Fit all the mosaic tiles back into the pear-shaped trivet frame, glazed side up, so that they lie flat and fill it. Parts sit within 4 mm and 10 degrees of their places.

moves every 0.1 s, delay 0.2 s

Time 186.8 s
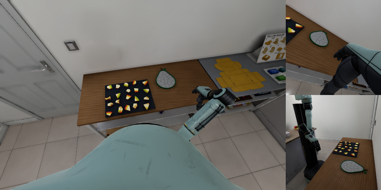C556 R596673358500600500506500600115t519487648i527625649m505626650r484626645e539655279

hold
B501500497
B503500489
B506500478
R501500500 B509500467
B511500457
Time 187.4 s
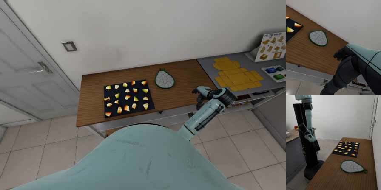C556 R596673358500600500506500600115t519487648i527625649m505626650r484626645e539655279

B513499449
R501500499 B515499444
R501500499 B516499441
B517499439
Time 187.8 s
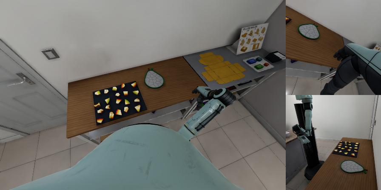C556 R596673358500600500506500600115t519487648i527625649m505626650r484626645e538655279

B517499438
B516499441
B514499445
B513499451
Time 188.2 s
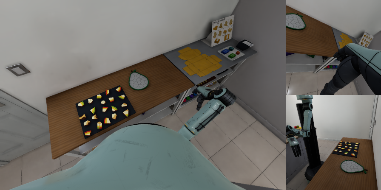C556 R596673357500600500506500600115t519487648i527625649m505626650r484626645e540655279

B511499459
R499500500 B509500468
B506500478
B503500488
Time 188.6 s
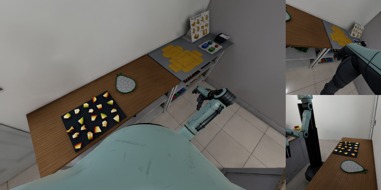C556 R596674357500600500506500600115t519487648i527625649m505626650r484626645e539655279

R498499500 B501500499
B502500509
B505500518
B507500526
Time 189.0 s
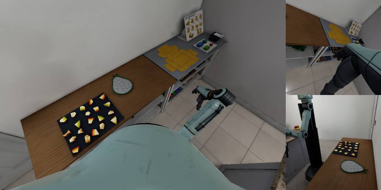C556 R595673358500600500506500600115t519487648i527625649m505626650r484626645e539655280

R499501503 B509500534
B512500541
B514500548
B515500554
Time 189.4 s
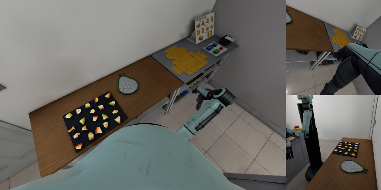C556 R595673358500600500506500600115t519487648i527625649m505626650r484626645e539655279

R499500501 B516501559
B517501562
B518501564
B518501565
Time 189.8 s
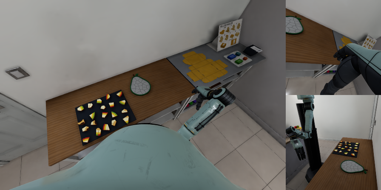C556 R595673358500600500506500600115t519487648i527625649m505626650r484626645e540655277

B518501566
B518501566
B518501564
B518501561
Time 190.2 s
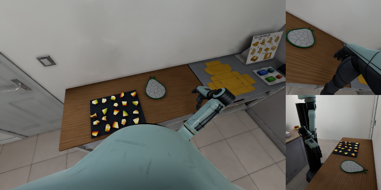C556 R595673358500600500506500600115t519487648i527625649m505626650r484626645e540655277

B516501557
B515501552
B513501545
B511500538
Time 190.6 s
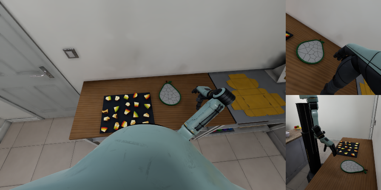C556 R595674358500600500506500600115t519487648i527625649m505626650r484626645e539655279

B509500531
R501500499 B507500524
R501500499 B504500516
R501499498
